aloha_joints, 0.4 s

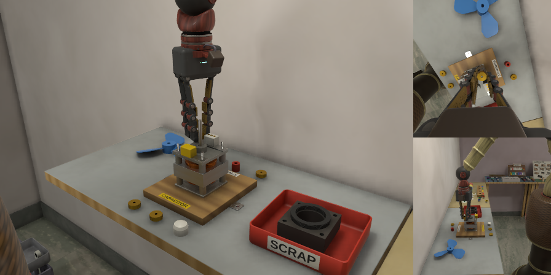R joints -20 27 35 80 0 38 -63, 602 205 131, 0 -1 -100, 99 -11 0, 22. Torso joints 313. Camera 171 -415 422, 54 75 -38, 80 -59 -1
[-0.346, 0.467, 0.612, 1.402, -0.008, 0.662, -1.105, 0.17, 0.313]

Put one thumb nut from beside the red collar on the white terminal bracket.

[-0.345, 0.466, 0.612, 1.402, -0.007, 0.664, -1.107, 0.27, 0.313]
